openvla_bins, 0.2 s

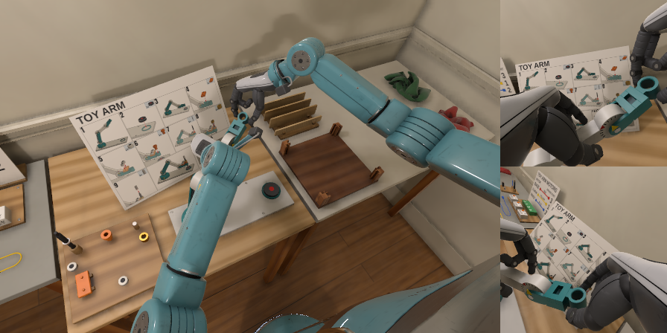R -17 -133 721, -21 73 65, -84 -48 27, 18, tips 15 23 124, 15 69 125, 6 43 74. L -81 -32 701, 21 18 96, 84 48 -27, 24, tips 15 -19 124, 15 -73 125, 6 -44 74. Base. Camera 771, 7 -59 -81

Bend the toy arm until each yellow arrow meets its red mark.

128 128 128 128 128 128 33 128 130 128 128 126 128 128 128 128 128 128 128 128 128 128 50 128 125 128 128 129 128 128 128 128 128 128 128
